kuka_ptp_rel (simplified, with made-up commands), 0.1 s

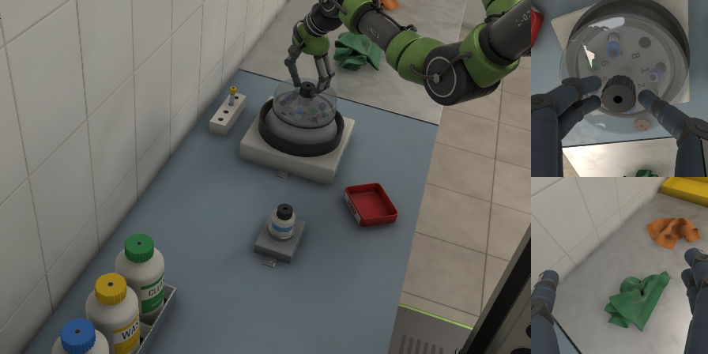R joints 58 -3 113 56 -70 57, 453 -606 360, 60 -60 -54, -72 -69 -4, 126, tips 0 -75 146, 12 74 147, -12 74 147. L joints -41 23 68 -13 -60 -156, 524 -141 182, -10 4 -99, 93 -34 -11, 38, tips 0 29 145, 12 -27 147, -12 -27 146. Torso joints 830. Base. Camera 295 1102 973, 18 -74 -65, -94 -32 11

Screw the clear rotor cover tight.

L: PTP_REL {A1 -0.54, A2 1.33, A3 -2.13, A4 -4.20, A5 -4.54, A6 11.66}
L: GRIP(40.5)
